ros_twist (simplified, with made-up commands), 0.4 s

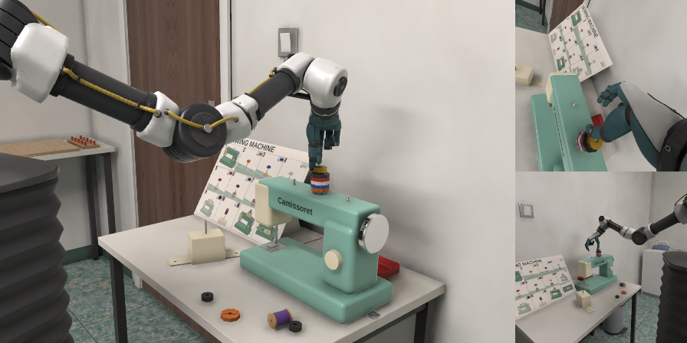R 617 -422 299, 0 1 -100, 91 41 0, 51, tips 22 14 124, 24 79 125, 6 80 125, -10 40 66, -21 39 60. Base. Camera -429 -879 559, 84 49 -24, 51 -86 1

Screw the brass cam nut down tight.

twist: {linear: {x: 0.006, y: -0.055, z: -0.002}, angular: {x: 0.00, y: 0.00, z: 0.00}}
gripper: {position: 0.046}
thumb: {thumb_x: -0.011, thumb_y: 0.001, thumb_z: 0.000}
index: {index_x: 0.000, index_y: 0.000, index_z: 0.000}
middle: {middle_x: 0.000, middle_y: 0.000, middle_z: 0.000}
ring: {ring_x: 0.000, ring_y: 0.000, ring_z: 0.000}
little: {little_x: 0.000, little_y: 0.000, little_z: 0.000}
cmd_vel: {linear: {x: 0.000, y: 0.000}, angular: {z: 0.000}}
